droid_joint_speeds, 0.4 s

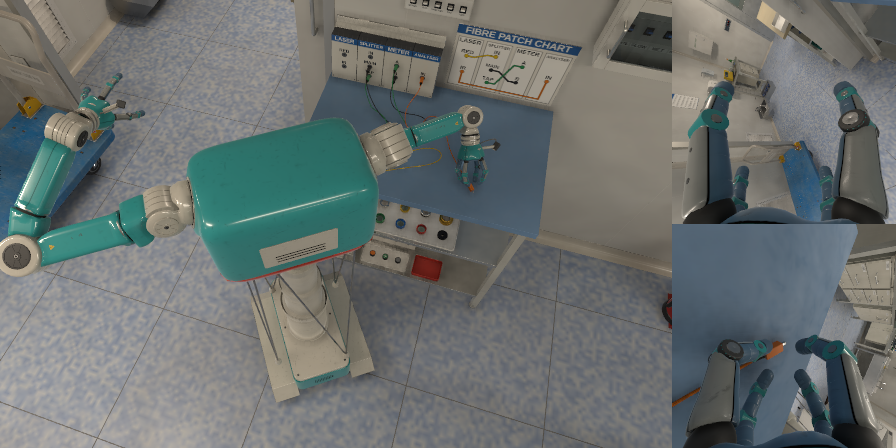R joints 35 13 95 89 -77 -102 134, 84 -631 36, -66 9 -75, -42 78 46, 38, tips 0 -26 123, 26 0 123, 0 26 123, -26 0 123. L joints -13 83 45 137 89 -58 92, 384 356 428, 80 -37 -47, -54 -79 -30, 126, tips 0 73 123, 73 0 123, 0 -73 123, -73 0 123. Torso joints 543. Base. Camera -652 70 1364, 47 -14 -87, -30 -95 -1

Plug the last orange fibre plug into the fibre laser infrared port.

[-0.02, 0.01, 0.10, -0.09, 0.02, 0.11, 0.06, 0.78, 0.000, 0.010, -0.003, -0.014, 0.000, -0.004, 0.000, -0.013, -0.004, 0.014, 0.000, -0.004, 0.00, 0.00, 0.00, 0.00, 0.00, 0.00, 0.01, 0.00, 0.000, 0.000, 0.000, 0.000, 0.000, 0.000, 0.000, 0.000, 0.000, 0.000, 0.000, 0.000, 0.000, 0.000, 0.000, 0.000]
